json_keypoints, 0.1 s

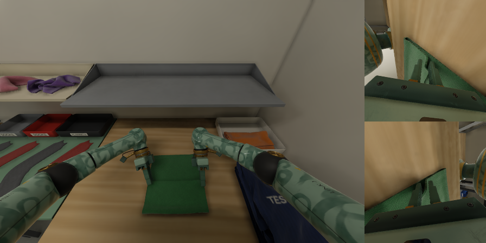R 394 -95 30, -67 -5 -74, -74 1 67, 18. L 399 152 32, -64 -28 -71, 74 2 -67, 18. Base. Head 0 40. Camera 142 0 610, 76 0 -64, 0 -100 0
{"right": {"points": [474.5, -88.3, 119.1, 408.5, -94.8, 17.3, 380.3, -94.5, 42.6]}, "left": {"points": [476.4, 185.9, 117.4, 413.4, 152.1, 19.1, 385.6, 151.5, 44.4]}, "base": [0.0, 0.0, 0.000], "head": [-0.001, 0.699]}

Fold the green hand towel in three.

{"right": {"points": [478.3, -88.3, 122.1, 414.1, -94.7, 19.2, 385.4, -94.5, 44.0]}, "left": {"points": [478.7, 184.4, 121.3, 418.0, 152.0, 21.2, 389.5, 151.4, 45.7]}, "base": [-0.1, -0.1, 0.000]}
